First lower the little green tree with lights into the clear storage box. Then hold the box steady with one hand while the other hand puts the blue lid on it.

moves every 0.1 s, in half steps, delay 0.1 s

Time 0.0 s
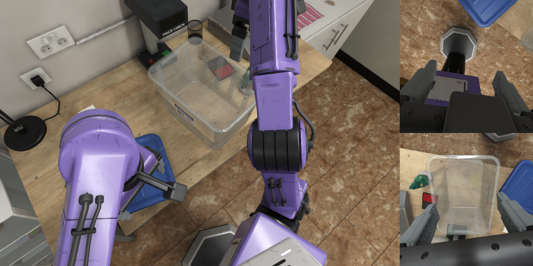C564 R530598362500600500447500416094e535584289 L474610275500600500553500585094e468588198

hold
R503508508500496500500 L506508502501498496500
R511522522500490500493 L511520504504496491495
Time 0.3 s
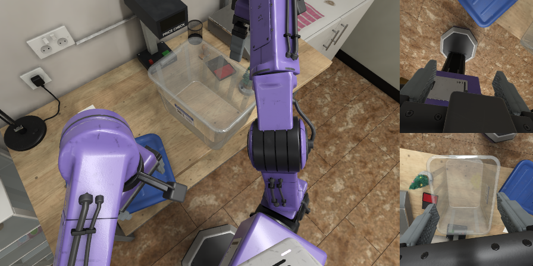C564 R530598362500600500447500415094e535584289 L474610275500600500553500585094e468588198

R520546541499480497500 L520536508509494482500
R528566559499470497500 L529552514515490474500
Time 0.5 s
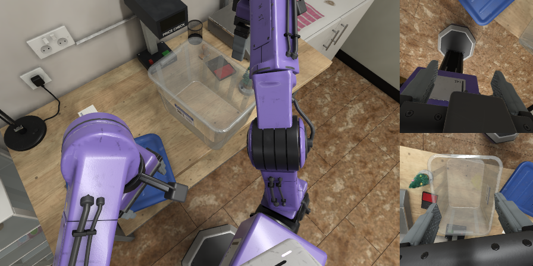C564 R532601365500600500450500413087e535585290 L475612275504600502552497585089e467589197

R536580572501462496500 L535564520520488467500
R539586580501460496494 L538566524524486467497e435526463
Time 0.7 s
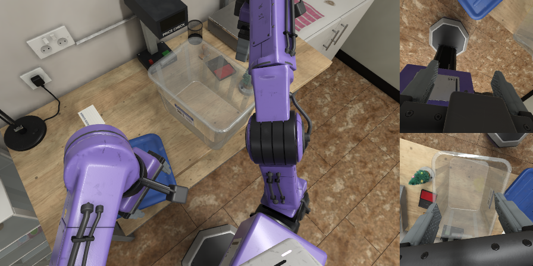C564 R534607370501600499460500409087e535585293 L478617276513599507548488587089e463590195

R540588583501458496500 L534564527528486468500e436530461
R540588583501458496500 L527564528531484471500e441530459
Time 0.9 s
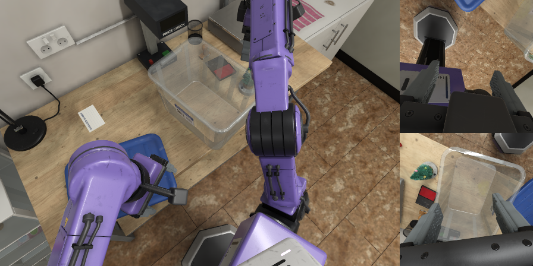C564 R538616378502600500472501404081e536586297 L481624279523596515542476587086e457592191

R540588583501458496500 L520562532533482477500e448528458
R541588581501458496495e535518564 L513562533534480479495
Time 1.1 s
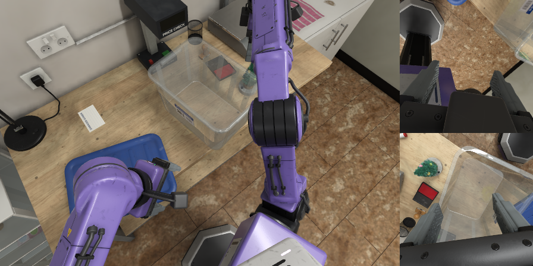C564 R542624386503600500486501401081e537587303 L484630282530592526535464586086e452595188

R540588583501458496500e549520567 L504562532536480480500
R540590583501458496500e560526570 L495564533535480482500
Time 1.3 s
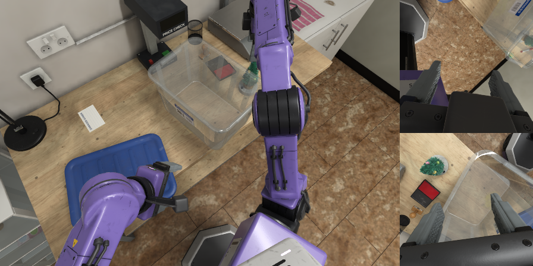C564 R546632394505600500499500400076e540589309 L485636285533586538527452584081e447597184

R540588583501458496500e557534573 L489568532537480483500
R540590583501458496496e557544573 L483572532537480483495
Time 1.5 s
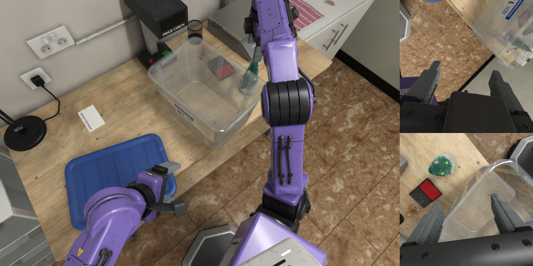C564 R549641401506600501513500401076e546592315 L485642288535579550519442579081e443600180

R538586582501460496500 L478576528537480483500
R537584580501460496500e545560570 L474582522535482482500
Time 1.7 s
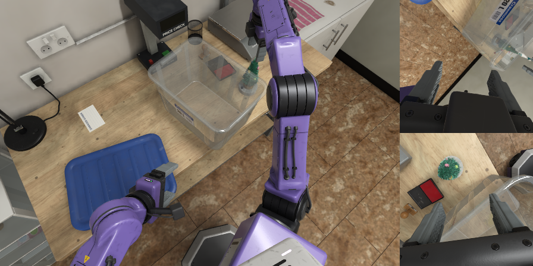C564 R553649409507600502526500403072e551596322 L483649291536570561510432572076e440603178

R533570567503466497500e539556559 L475586514536484480500
R525552551503474499500 L476590506538486481495
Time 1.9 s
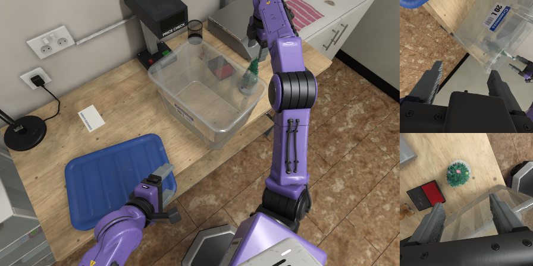C564 R556657416507600502538499408072e555601329 L480656293536560571502423564076e437606176

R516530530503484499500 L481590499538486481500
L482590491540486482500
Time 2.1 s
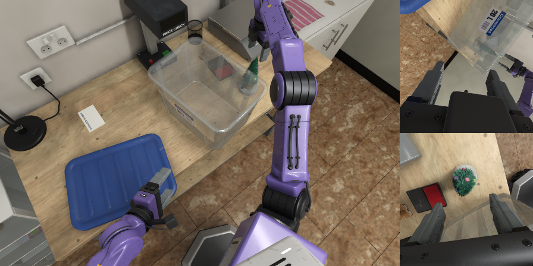C564 R559662421507600503545499411072e558606334 L479665294536549579494416554071e434610175

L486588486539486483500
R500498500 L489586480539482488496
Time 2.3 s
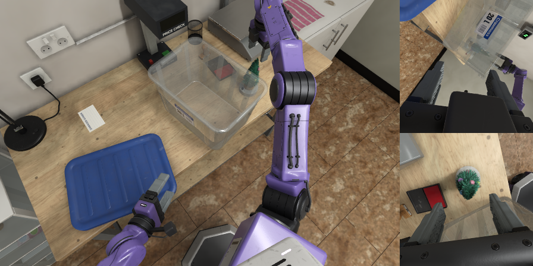C564 R559663422508600504547500412072e558608335 L477674293535536586487411543071e433612176

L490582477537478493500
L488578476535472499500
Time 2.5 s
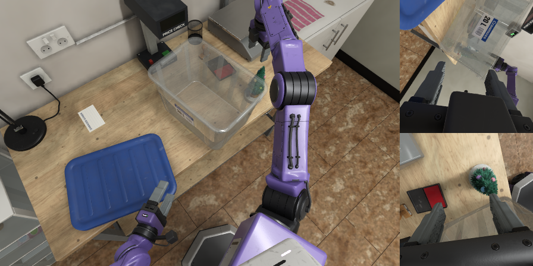C564 R559663421508600504547500412072e558608335 L476682291532524592481407530067e431616179

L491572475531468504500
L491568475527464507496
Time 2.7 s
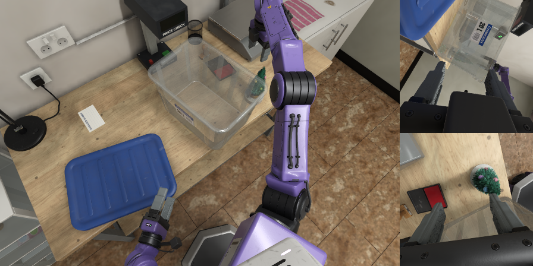C564 R559663422508600504547500412072e558608335 L475689289523513596479404518067e428624183

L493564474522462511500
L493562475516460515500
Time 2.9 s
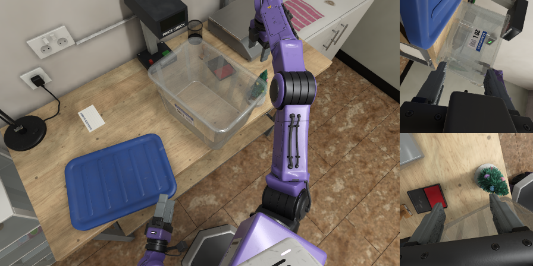C564 R559663422508600504547500412072e558608335 L475696286512505599480402508063e425633187

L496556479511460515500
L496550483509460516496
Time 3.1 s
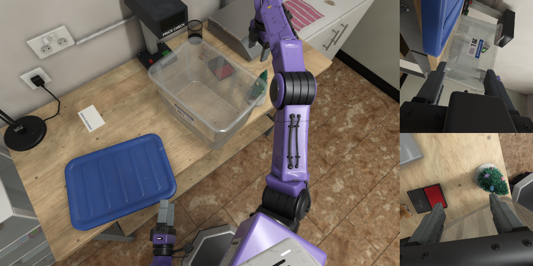C564 R559663422508600504547500412072e558608335 L474701284499501600484401501063e424644190

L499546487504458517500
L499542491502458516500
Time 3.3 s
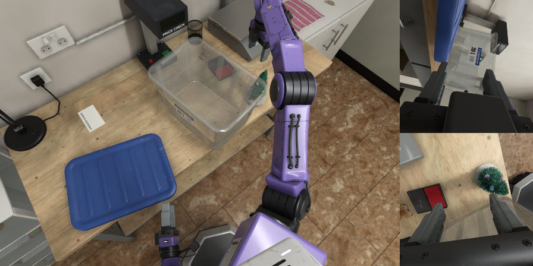C564 R559663422508600504547500412072e558608335 L474706282486498599490401496059e424654193

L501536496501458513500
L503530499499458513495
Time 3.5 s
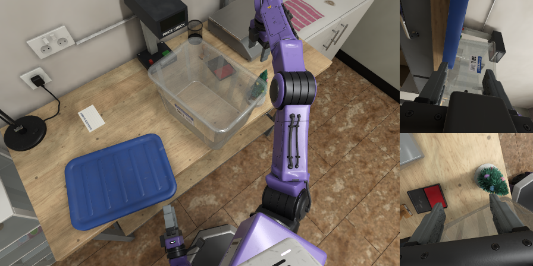C564 R559663422508600504547500412072e558608335 L474710282473496596495400495059e426664196

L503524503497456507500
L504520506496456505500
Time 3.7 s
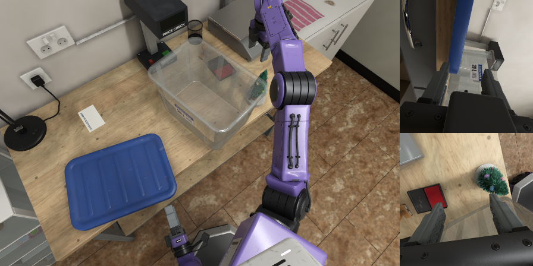C564 R559663422508600504547500412072e558608335 L474713282460495591500400495054e429673199

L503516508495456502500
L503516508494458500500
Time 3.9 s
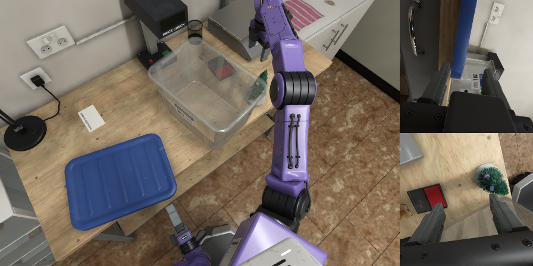C564 R559663422508600504547500412072e558608335 L475714283447496585502400496054e433682201

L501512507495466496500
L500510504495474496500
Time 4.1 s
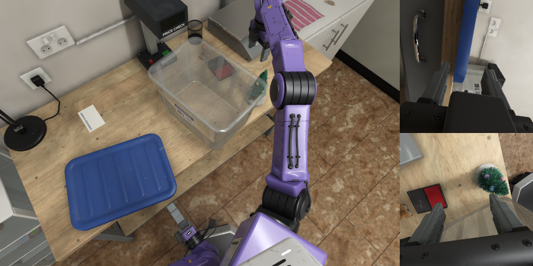C564 R559663422508600504547500412072e558608335 L475716283436498577501400499054e439689203

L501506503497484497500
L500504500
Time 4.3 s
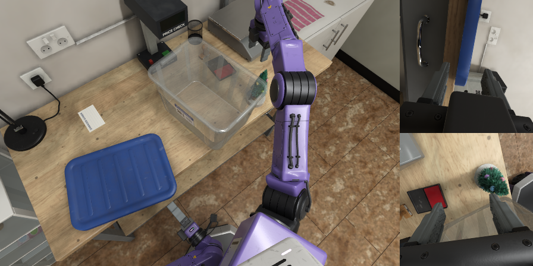C564 R559663422508600504547500412072e558608335 L475717284430500572500400500054e443694204

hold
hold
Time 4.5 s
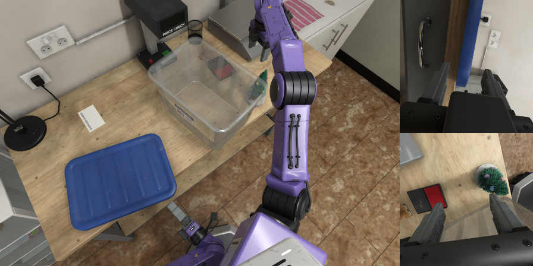C564 R559663422508600504547500412072e558608335 L475717284429500570500400500054e444695204

R507504483499494502500
R515508467496488505500
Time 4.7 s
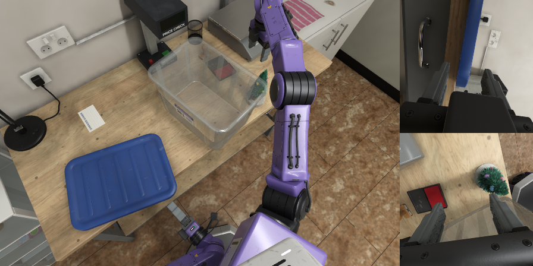C564 R559663421508600504547500412072e558608335 L475717284429500570500400500054e444695204

R529512443494478509500
R539518430494474510494
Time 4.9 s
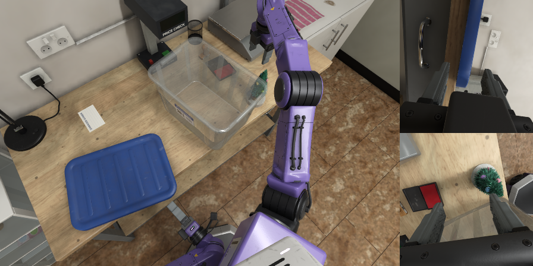C564 R561664418506600503551500414072e560605333 L475717284429501570500400500054e444695204

R536536432494474509500
R525556450495482507500
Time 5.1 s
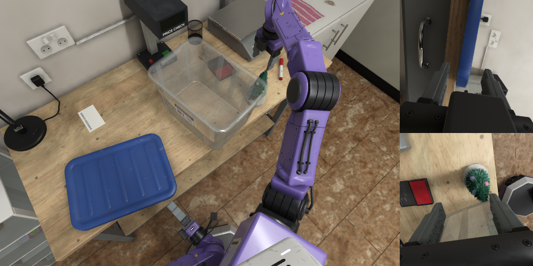C564 R565666411502600502559500419066e566600328 L475717284429500571500400500054e444695204

R511574472497490503494e519498495
R504578491
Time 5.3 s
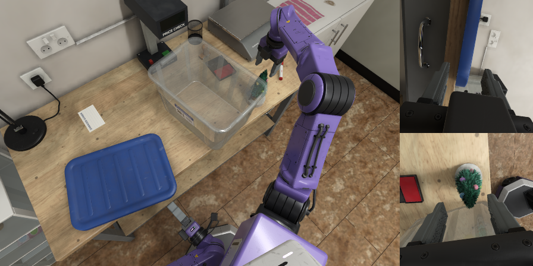C564 R567671407500600501563501422060e570598325 L475717284429500571500400500054e444695204

R501568498498500499494
R500550500500500500500
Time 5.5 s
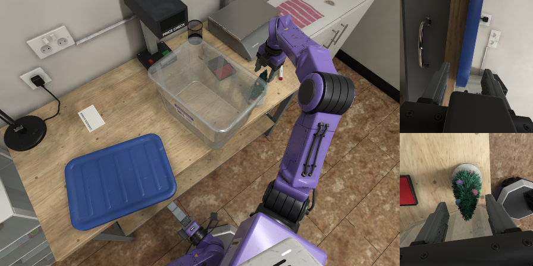C564 R567679406500600500564500423054e571599326 L475717284429500571500400500054e444695204

R501528498
hold
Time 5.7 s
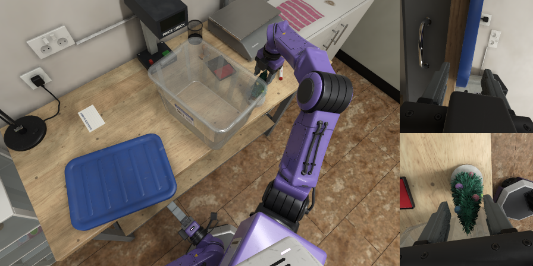C564 R567683406500600500564500423054e572600327 L475717284429501571500400500054e444695204

hold
R500498500500500500494
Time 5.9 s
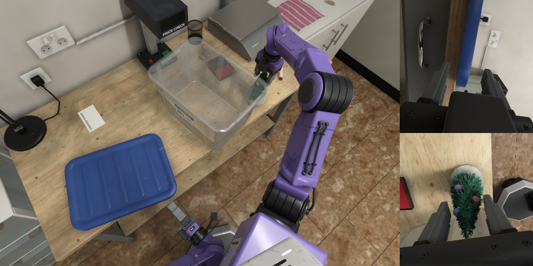C564 R567684406500600500564500423054e572601327 L475717284429500571500400500054e444695204

hold
R500500500500500500494
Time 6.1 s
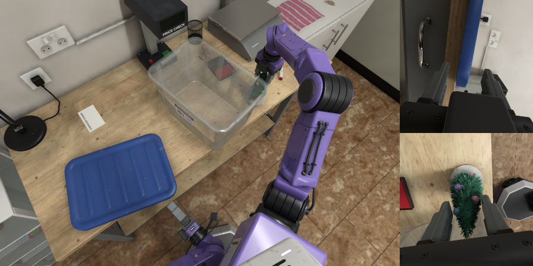C564 R567684406500600500564500423048e572600327 L475717284429500571500400500054e444695204

hold
R498500499500500500494
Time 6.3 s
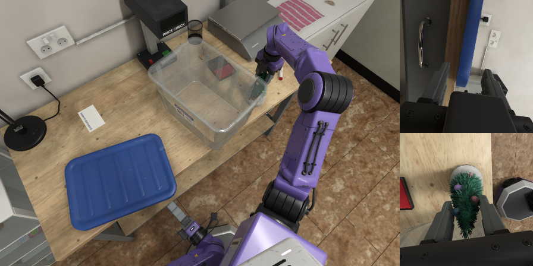C564 R567684406500600500564500423043e572601327 L475717284429500571500400500054e444695204

hold
R500496500
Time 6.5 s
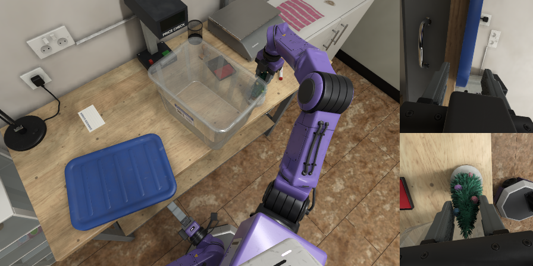C564 R567684406500600500564500423041e572601327 L475717284429500571500400500054e444695204

R500478500500500500504
R501454498503500499500
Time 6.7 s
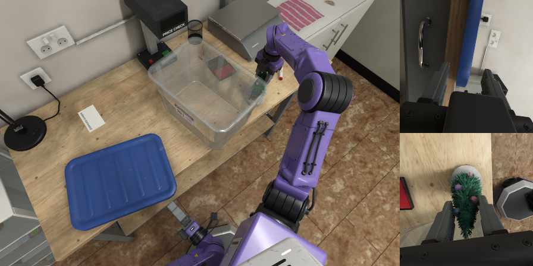C564 R567684406500600500564500423039e572600327 L475717284429500571500400500054e444695204

R500422496504500500504
R499396491504500500500e484468465
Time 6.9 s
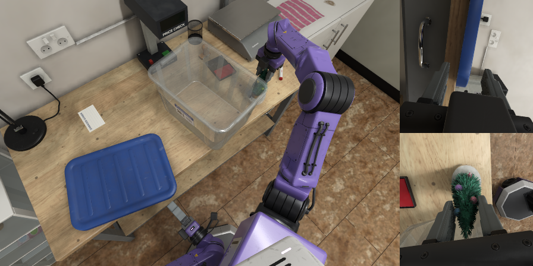C564 R567679406500600501564500423038e572599326 L475717284429500571500400500054e444695204

R499378491504500500504e474466464
R499372493504500500500e470470467
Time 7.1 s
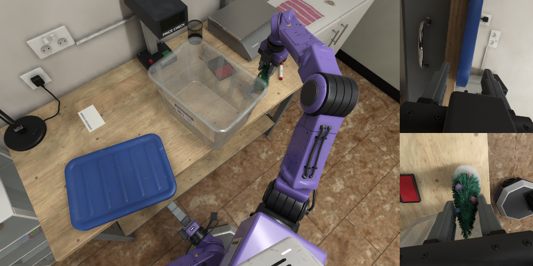C564 R567669405500600502564502423036e571597323 L475717284429500570500400500054e444695204

R499372493506500500504e477476471
R499372493507500499500e482482475
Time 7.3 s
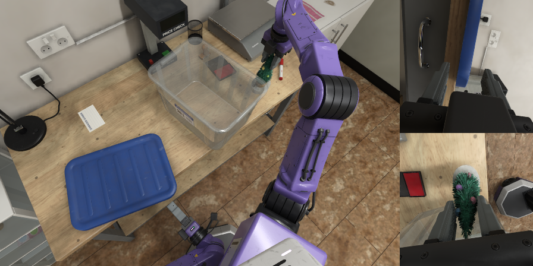C564 R567657405500600504564503423035e568593320 L475717284429500570500400500054e444695204

R499372493507500499504e485486483
R499372493e486494492
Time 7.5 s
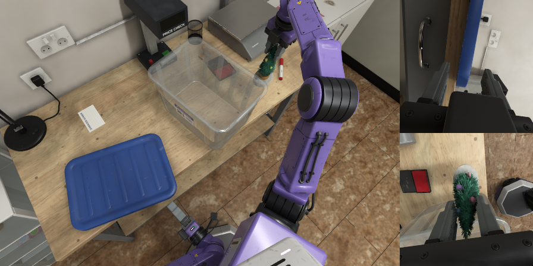C564 R567645404500600506564504423033e566592317 L475717284429500571500400500054e444695204

R500378494504500500504e487498501
R500386494504500500500e485506509
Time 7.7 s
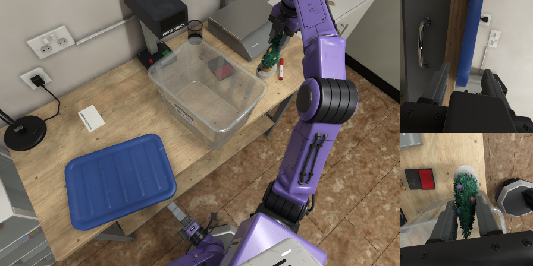C564 R567633403501600508564505423032e565591316 L475717284429500570500400500054e444695204

R500410496504500500504
R499436497504500500500
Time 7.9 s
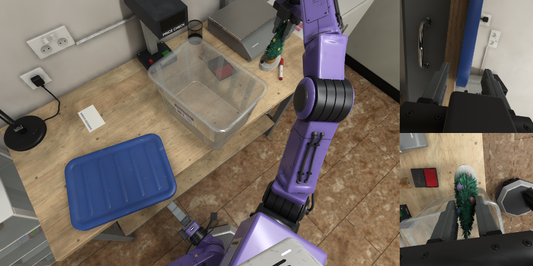C564 R567622403501600509564507423030e564591317 L475717284429500571500400500054e444695204

R499466497502500501504
hold
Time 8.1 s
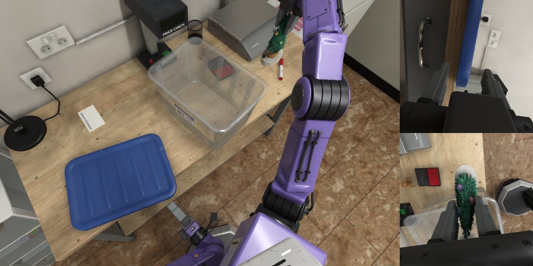C564 R567617403501599510564508423029e563592318 L475717284429500571500400500054e444695204

R500498500500500500504
hold
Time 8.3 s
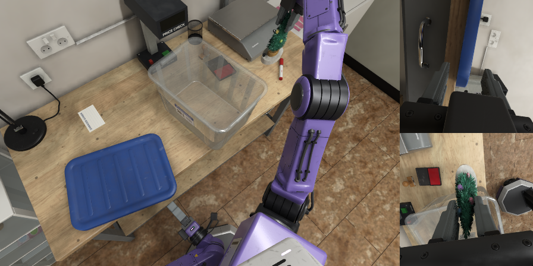C564 R567616402500599510564508423027e563592319 L475717284429500571500400500054e444695204

R500498500500500500504
hold
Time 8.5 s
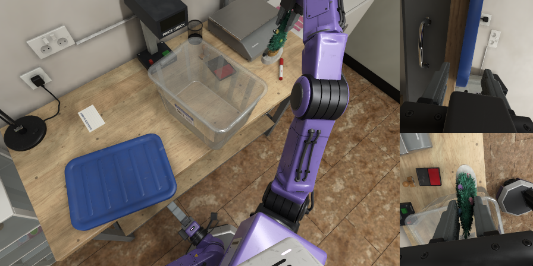C564 R567616403500599510564508423026e563592319 L475717284429500571500400500054e444695204

R501498498500500500504
R501500498
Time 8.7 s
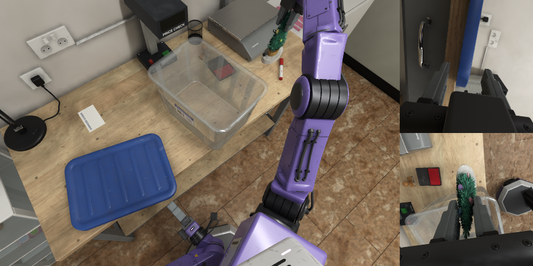C564 R567616403500599510564508423025e563592319 L475717284429500571500400500054e444695204

R501500498500500500504
R490498494 L494500504500500500496
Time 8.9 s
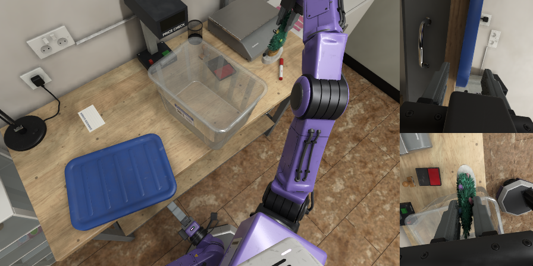C564 R567616403500599510564508423024e563592319 L475717284429500571500400500054e444695204

R474496485500500500504 L485500516
R450496474498500499500 L472498527
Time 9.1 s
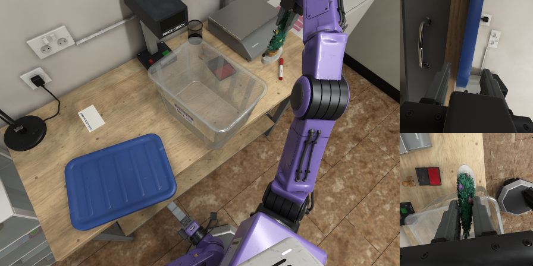C564 R566616402500599510564508423023e563592319 L474717285429501570500400500050e444695204

R425494461496500500500 L459498537
R405492451494500500504 L452500545500500500496
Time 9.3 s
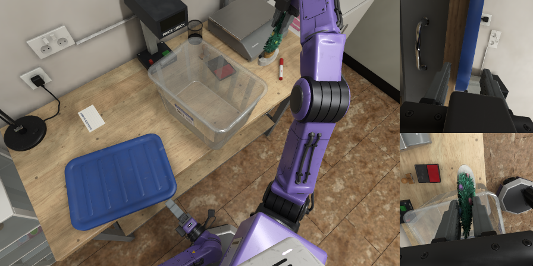C564 R561616400501600509564507423022e561590316 L472717288429500570500400500050e443693205

R394492447494500500500e450480458 L450500549
R392494446494500500500e447484461 L457498543
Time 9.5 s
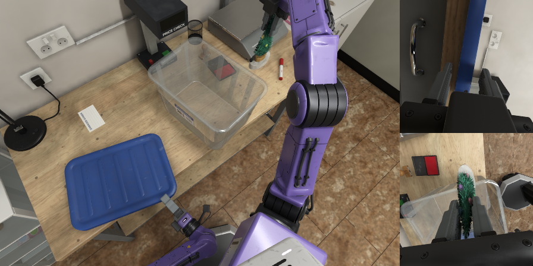C564 R552615395501600507564505423022e558588313 L467717292429500570500400500046e442690207

R391494445493500501500e450490465 L465498533
R391494443493500501500e453494468 L478500522500500500460
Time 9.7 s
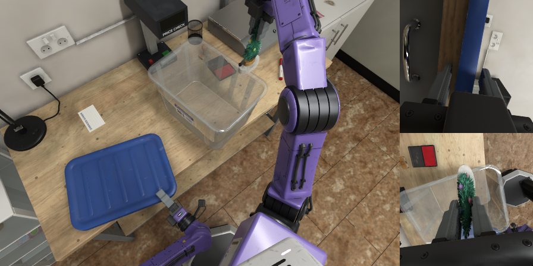C564 R542615390501600505564504423021e553587309 L463717296429500570500400500046e441688208

R393496444493500501500e454496469 L490500509500500500460
R401516447e457496468 L497498503500500500490
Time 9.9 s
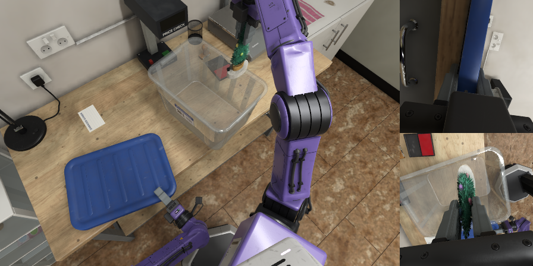C564 R531614385501600503564502423021e548586306 L461717298429500570500400500027e441687208

R413544454496500500500e463496464 L500498500500500500490
R438576466496500500500e471496465 L501498498500500500490
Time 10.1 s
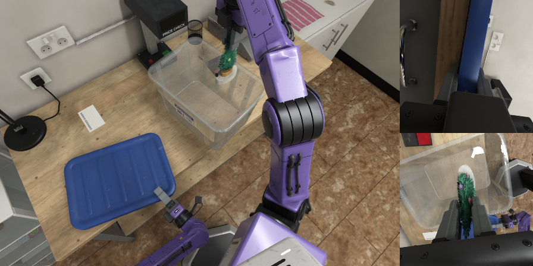C564 R522616380500600502564501423021e544585302 L461717298429500570500400500028e441687209

R466600482e479496472
R490614494e487496480 L500492500504500501500
